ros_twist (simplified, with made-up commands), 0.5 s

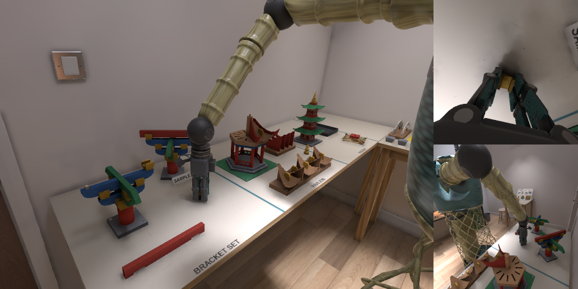R 639 -274 25, 0 0 -100, 28 -96 0, 27. Camera 329 357 502, 35 -86 -38, -92 -38 3

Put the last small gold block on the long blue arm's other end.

twist: {linear: {x: 0.007, y: 0.012, z: 0.070}, angular: {x: 0.00, y: 0.00, z: 0.04}}
gripper: {position: 0.023}
